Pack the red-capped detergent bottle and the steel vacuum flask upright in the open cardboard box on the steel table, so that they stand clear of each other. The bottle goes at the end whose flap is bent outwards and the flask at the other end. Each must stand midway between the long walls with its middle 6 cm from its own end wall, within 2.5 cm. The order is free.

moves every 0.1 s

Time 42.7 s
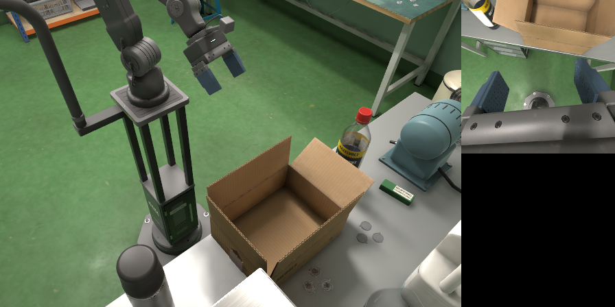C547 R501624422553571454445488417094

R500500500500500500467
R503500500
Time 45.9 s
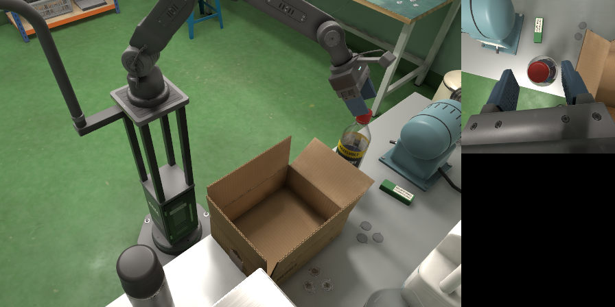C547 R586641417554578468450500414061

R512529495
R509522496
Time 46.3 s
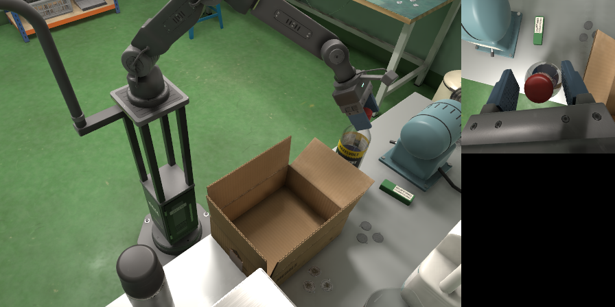C547 R589650416554578468450500414061

R502507498
hold
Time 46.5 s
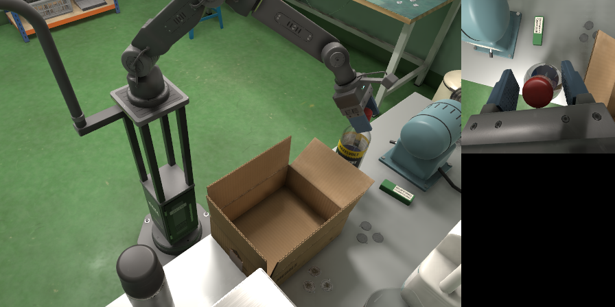C547 R590651415554578468450500414061

hold
R500500501500500500466
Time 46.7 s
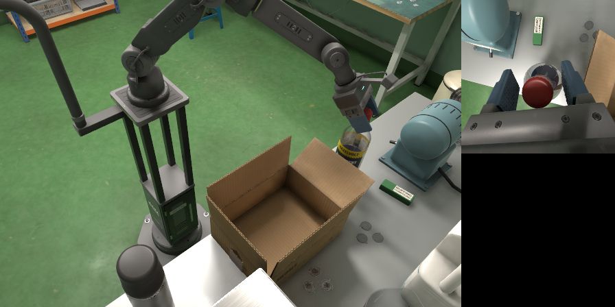C547 R590651415554578468450500414061

hold
hold
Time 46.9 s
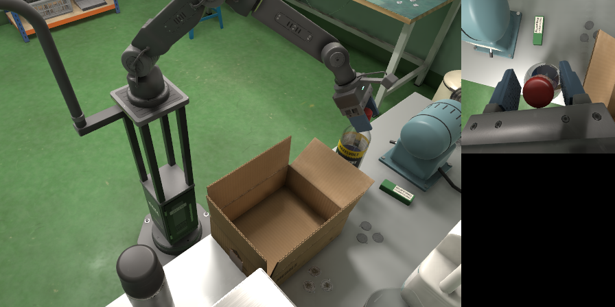C547 R590651415554578468450500414052

hold
hold
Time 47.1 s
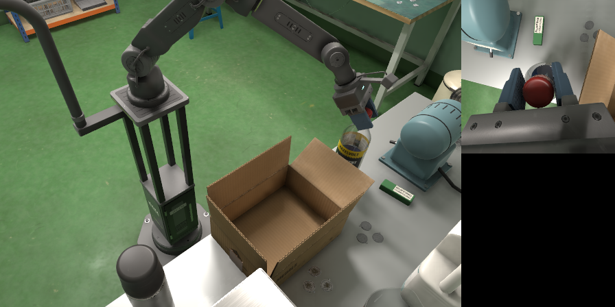C547 R590651415554578468450500414035

hold
hold
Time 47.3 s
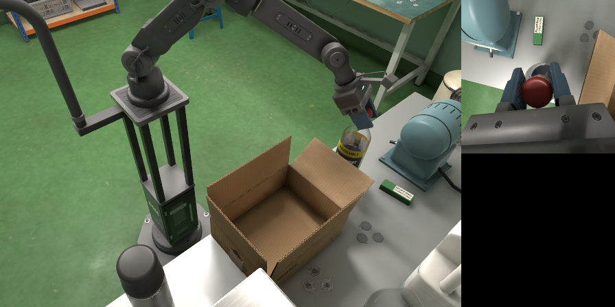C547 R590651415554578468450500414034

R500497500
R500493500
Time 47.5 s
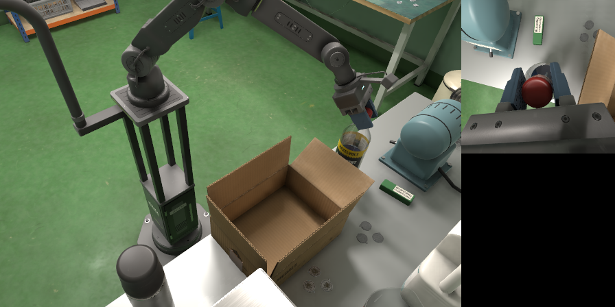C547 R589651415554578468450500414034

R500483500500500500490
R500473500
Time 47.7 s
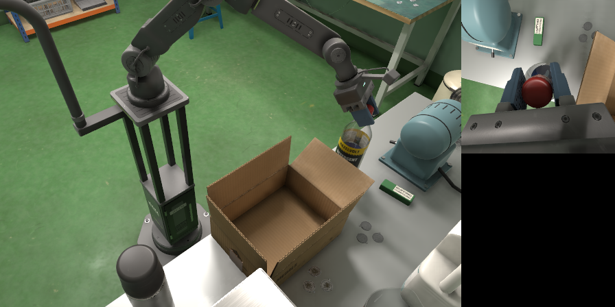C547 R589647415554578469450500414034

R500463500
R500457500
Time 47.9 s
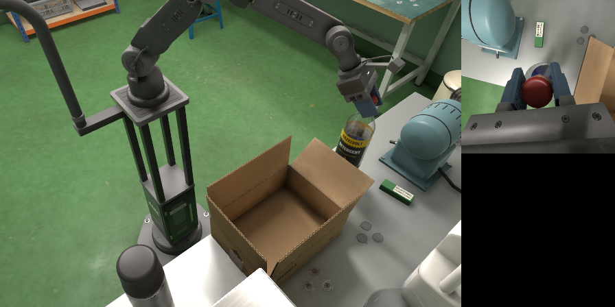C547 R589638415554578469450500414034

R500458500
R500463500
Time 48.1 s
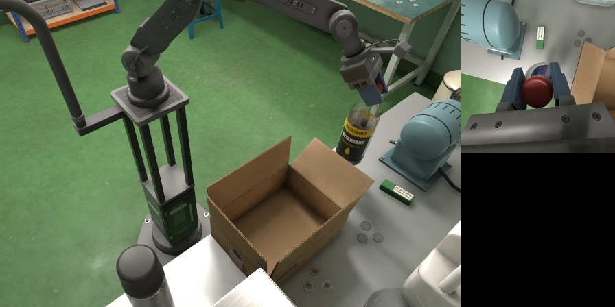C547 R589630415554578469450500414034

R500473500
R500482500
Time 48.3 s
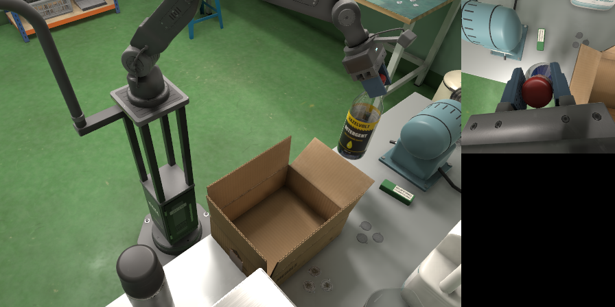C547 R589625415554578469450500414034

R500491500
hold
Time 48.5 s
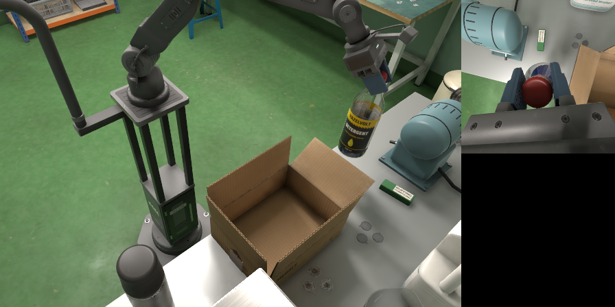C547 R590623415554578469450500414034

hold
R500498500
R500493500
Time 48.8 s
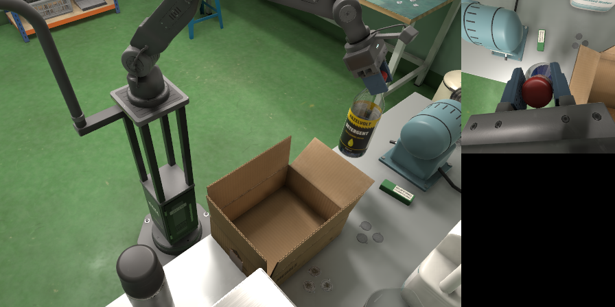C547 R590623415554578468450500414034

R499486499
R496476497
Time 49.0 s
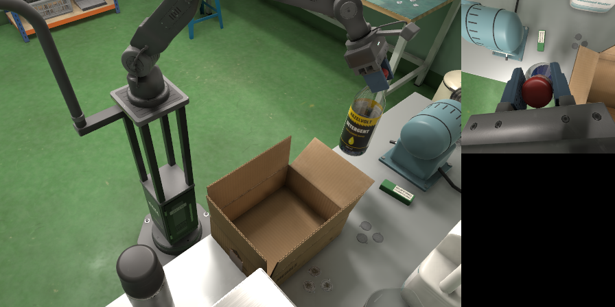C547 R589621415554578469450500413034

R492466492
R484461484
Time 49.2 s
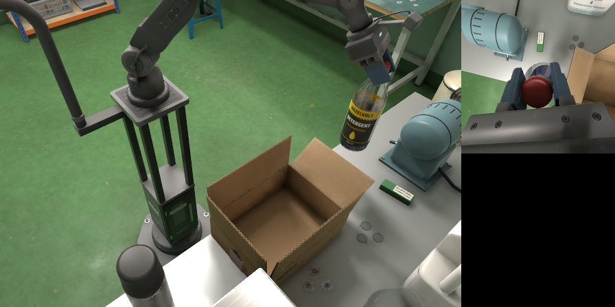C547 R588614414554578469450500414034

R475463476500502499500
R467472468500508499500
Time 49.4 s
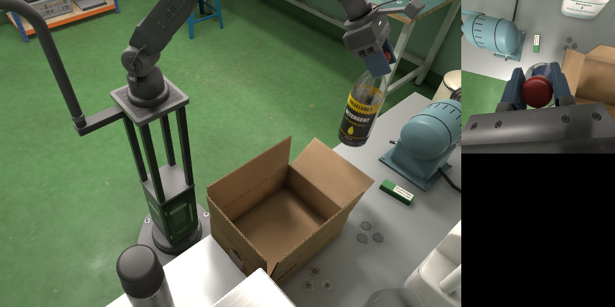C547 R583606409554578468449500414034

R463482464499513500500
R461491462499514500500
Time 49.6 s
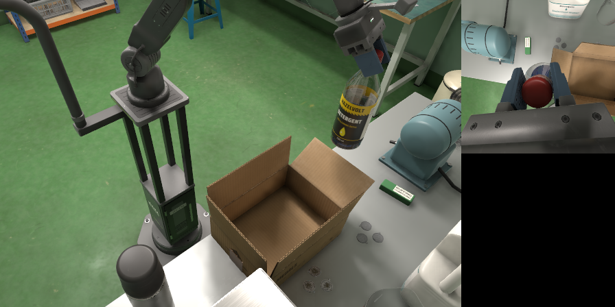C547 R575602401551578463441500419034

R460497461500513500500
R460504461500512500500
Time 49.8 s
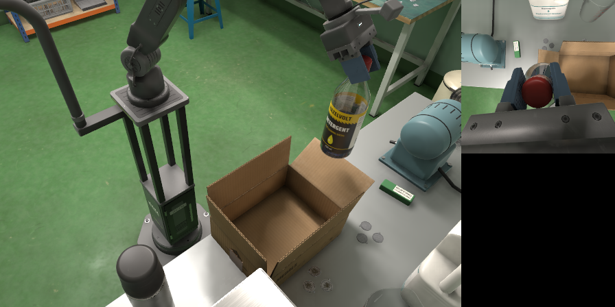C547 R566601392547577458433500425034

R461511463500512500500
R464521466500510500500
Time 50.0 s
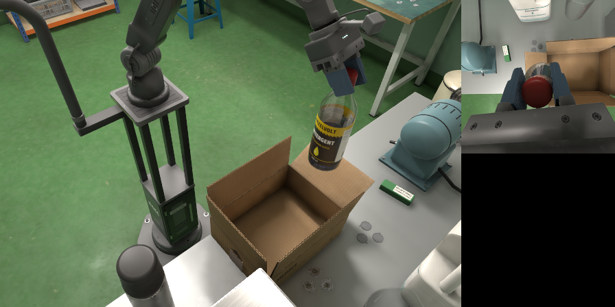C547 R557603384544577454427500432034

R469531471500507501500
R479542480500504501500
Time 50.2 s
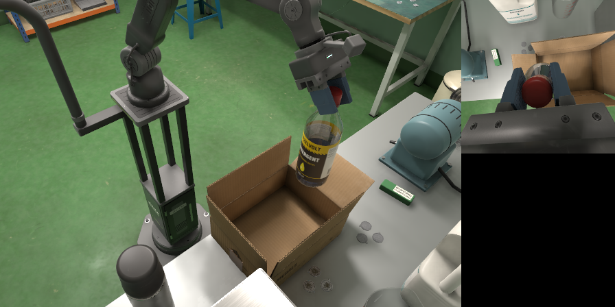C547 R551610378541577451423500436034

R488549488
R494553495
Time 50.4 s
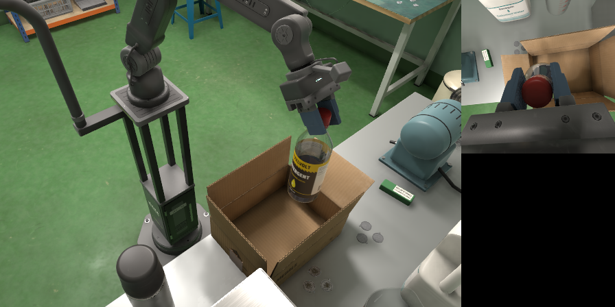C547 R548621375540577451423500437034

R498553499501500500500
R500548501
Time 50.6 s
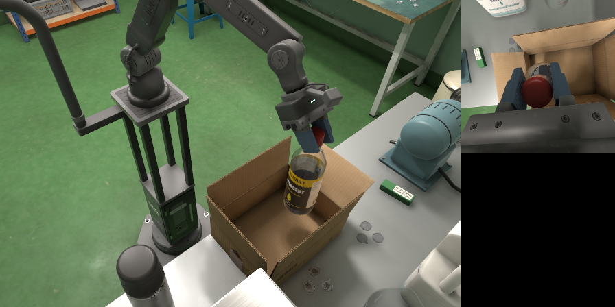C547 R547633374540577451423500437034

R500540501
R500529501
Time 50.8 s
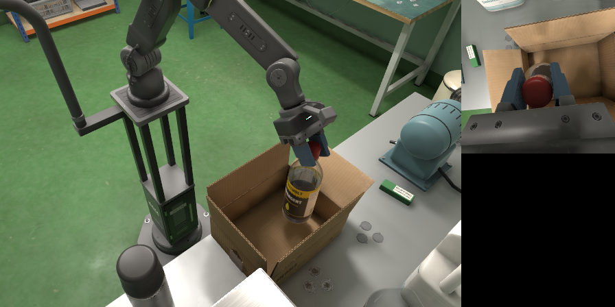C547 R547642374540577451423500437034

R500520501
R499513501
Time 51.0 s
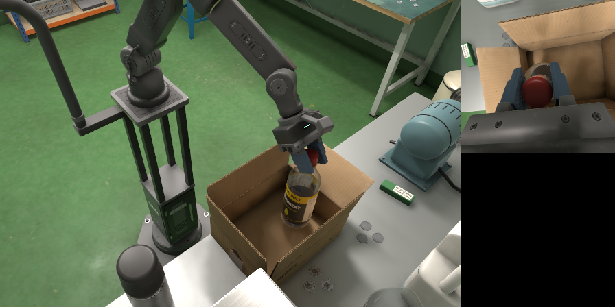C547 R547647374540578451423500437034

R499509500
R500505500
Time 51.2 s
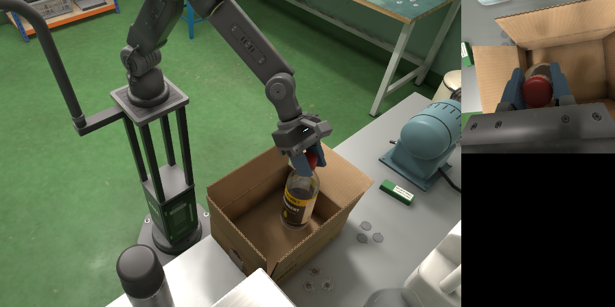C547 R547649374540578451423500437034

hold
hold
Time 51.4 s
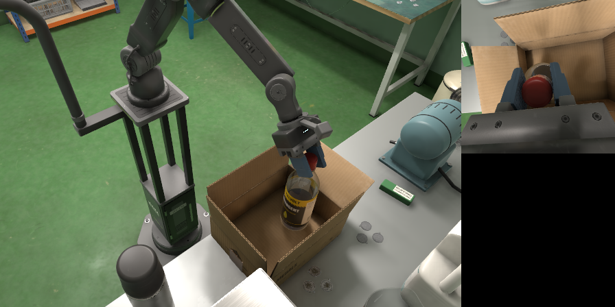C547 R547649374540578451423500437034

hold
R500501500500500500527
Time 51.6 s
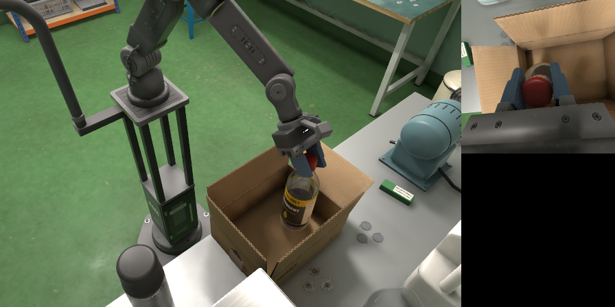C547 R547649374540578451423500437034

hold
hold
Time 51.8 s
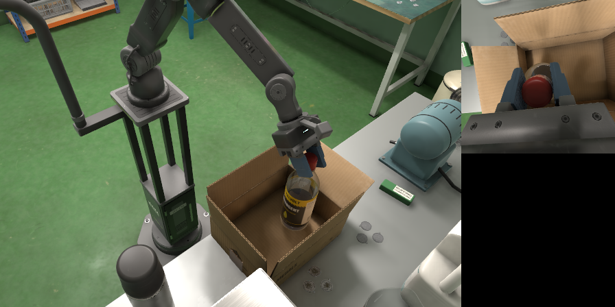C547 R547649374540578451423500437035

hold
hold
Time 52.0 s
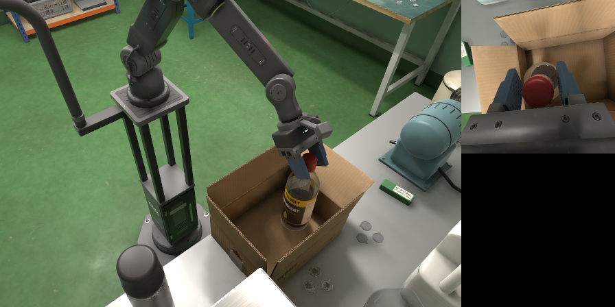C547 R547650374540578451423500437053

hold
R500500500
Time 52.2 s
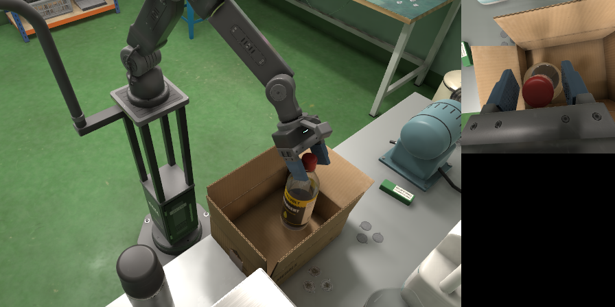C547 R547650374540578451423500437061

hold
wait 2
R498495502500500500533
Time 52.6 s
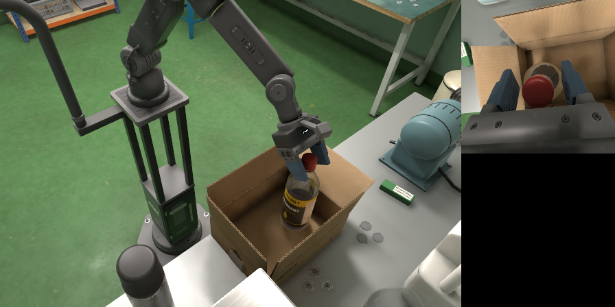C547 R547649374540578451423500437061

R496489504
R494478508
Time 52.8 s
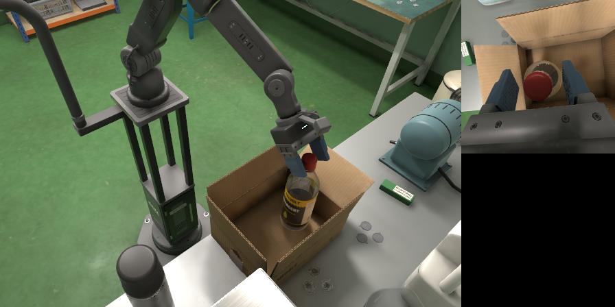C547 R546646376540578451422500437068

R490469510
R481462508
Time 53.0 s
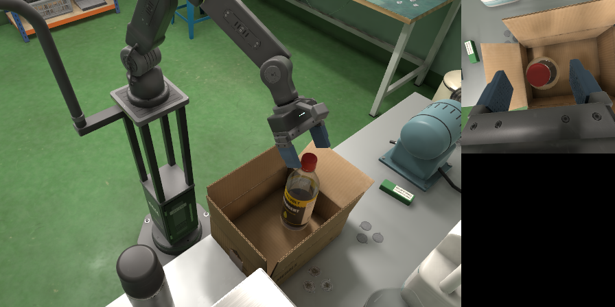C547 R543639378540578451423500437086

R472462501500501500500
R465470489500505500500
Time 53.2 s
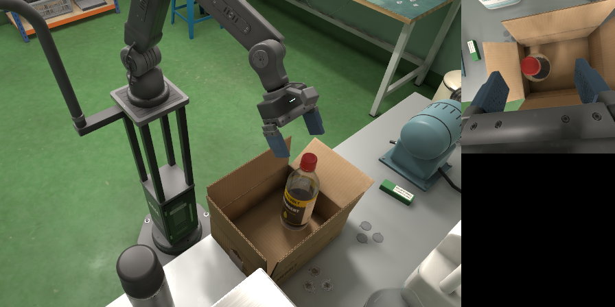C547 R537630377539577450422500438094

R460481478500510500500
R457490471500513500500
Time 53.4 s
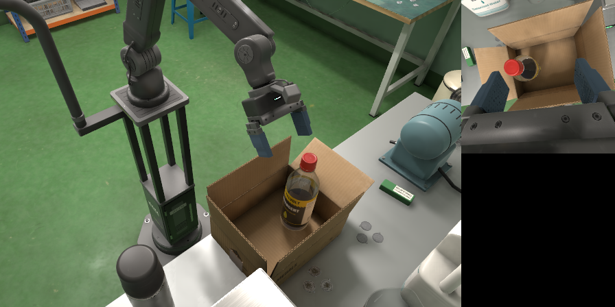C547 R528627372535577447417500445094

R455495468500513501500
R455498466500512501500
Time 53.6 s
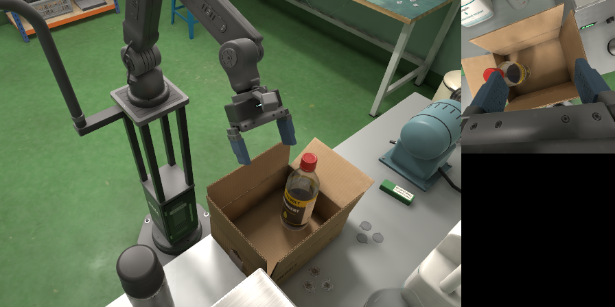C547 R518626365530578444412500453094

R456499465500511500500
R456499465500511500500
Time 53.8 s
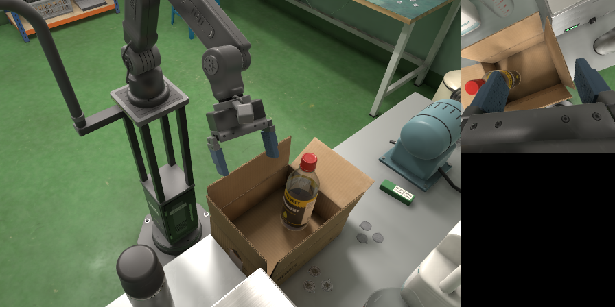C547 R508626357525578442408500460094

R456499466500511500500
R456499466500511500500
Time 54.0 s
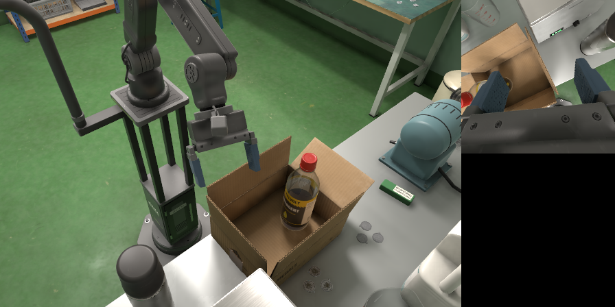C547 R498626350520578441405500468094

R456499465500511500500
R456499466500511501500
